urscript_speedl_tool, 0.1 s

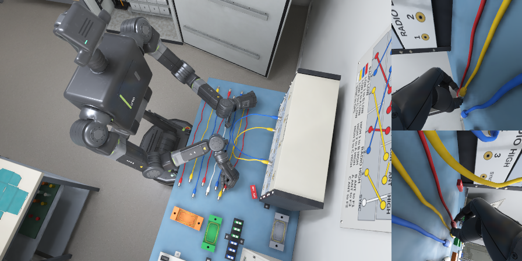R 6 1131 127, -33 64 -69, 88 -5 -46, 2, tips 12 34 125, 16 57 126, 7 44 66, -10 41 58, -21 41 53. L 148 1139 584, 16 64 75, -98 5 17, 2, tips 13 -35 125, 16 -60 125, 6 -44 66, -10 -41 59, -21 -40 54. Base. Camera 1150, -11 93 34, 99 12 0

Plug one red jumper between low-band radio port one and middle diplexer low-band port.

speedl(in_tool([0.006, 0.087, -0.036, 0.00, 0.00, 0.00]), a=5) # right
rq_move(255) # right
set_thumb([0.000, 0.000, 0.000]) # right
set_index([0.000, 0.000, 0.000]) # right
set_middle([0.000, 0.001, -0.012]) # right
set_ring([-0.010, 0.008, -0.004]) # right
set_little([0.000, 0.000, 0.000]) # right
speedl(in_tool([0.000, 0.000, 0.000, 0.00, 0.00, 0.00]), a=5) # left
rq_move(255) # left
set_thumb([0.000, 0.000, 0.000]) # left
set_index([0.000, -0.010, 0.000]) # left
set_middle([0.000, 0.000, 0.000]) # left
set_ring([0.000, 0.000, 0.000]) # left
set_little([0.000, 0.000, 0.000]) # left
set_base([0.000, 0.000, 0.00])
